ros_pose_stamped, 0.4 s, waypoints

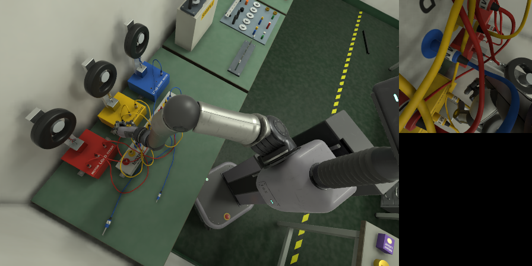R 435 -515 104, -10 -89 -44, 99 -14 4, 10, tips 14 24 91, 15 56 92, 6 37 62, -9 34 55. Base. Camera 428 -128 891, -31 -24 -92, -86 48 17
pose: {position: {x: 0.4352, y: -0.5149, z: 0.1040}, orientation: {x: 0.648, y: 0.548, z: -0.387, w: 0.362}}
gripper: {position: 0.0100}
thumb: {thumb_x: 0.0142, thumb_y: 0.0237, thumb_z: 0.0906}
index: {index_x: 0.0146, index_y: 0.0558, index_z: 0.0917}
middle: {middle_x: 0.0055, middle_y: 0.0367, middle_z: 0.0618}
ring: {ring_x: -0.0086, ring_y: 0.0335, ring_z: 0.0554}
base: {forward: 0.0000, left: 0.0000, turn_left: 0.000}

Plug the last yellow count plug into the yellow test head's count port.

pose: {position: {x: 0.4356, y: -0.5080, z: 0.1330}, orientation: {x: 0.647, y: 0.548, z: -0.387, w: 0.362}}
gripper: {position: 0.0098}
thumb: {thumb_x: 0.0142, thumb_y: 0.0239, thumb_z: 0.0907}
index: {index_x: 0.0141, index_y: 0.0558, index_z: 0.0922}
middle: {middle_x: 0.0055, middle_y: 0.0368, middle_z: 0.0619}
ring: {ring_x: -0.0087, ring_y: 0.0335, ring_z: 0.0556}
base: {forward: -0.0001, left: 0.0000, turn_left: 0.000}
